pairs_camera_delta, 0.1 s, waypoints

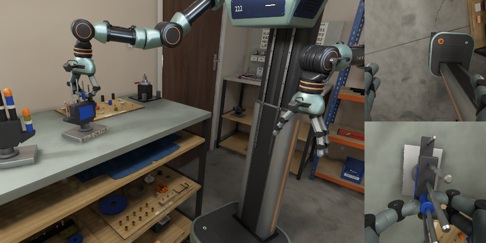R -369 -94 834, -14 92 38, -95 -24 23, 7, tips 0 -13 129, 12 11 131, -12 12 131. L 345 56 659, -4 93 36, -52 -33 79, 126, tips 0 75 145, 12 -74 147, -12 -74 147. Base. Camera 1226, 4 -93 -36

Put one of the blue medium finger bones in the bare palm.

R: position x=+0 y=+8 z=+4 rotation rx=-0.1 ry=+0.0 rz=+0.0 grip=-7 thumb thumb_x=+0 thumb_y=+4 thumb_z=-2 index index_x=+0 index_y=-6 index_z=-3 middle middle_x=+0 middle_y=-4 middle_z=-2 | L: position x=+0 y=+0 z=+0 rotation rx=+0.1 ry=+0.0 rz=+0.1 | base forward=+0 left=+0 turn_left=+0.0
